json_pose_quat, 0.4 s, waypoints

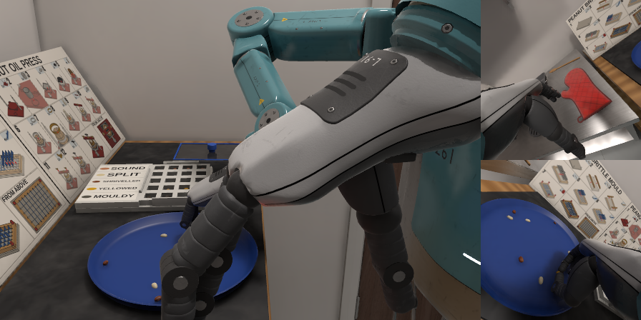R 435 -200 13, 5 -1 -100, 96 -29 5, 0, tips 18 36 105, 19 54 107, 7 44 71. L 446 244 237, 0 0 -100, -100 0 0, 96, tips 15 12 123, 21 -106 124, 4 -106 125. Base. Camera 517 422 391, -20 -92 -35, -98 21 0
{"right": {"position": [0.435, -0.200, 0.013], "rotation": [0.021, 0.803, 0.596, 0.017], "gripper": 0.000, "thumb": [0.018, 0.036, 0.105], "index": [0.019, 0.054, 0.107], "middle": [0.007, 0.044, 0.071]}, "left": {"position": [0.446, 0.244, 0.237], "rotation": [0.000, 0.707, -0.707, 0.001], "gripper": 0.096, "thumb": [0.015, 0.012, 0.123], "index": [0.021, -0.106, 0.124], "middle": [0.004, -0.106, 0.125]}, "base": [0.000, 0.000, 0.000]}

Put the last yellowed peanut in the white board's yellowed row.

{"right": {"position": [0.432, -0.205, 0.028], "thumb": [0.018, 0.038, 0.105], "index": [0.019, 0.052, 0.106], "middle": [0.007, 0.044, 0.067]}}
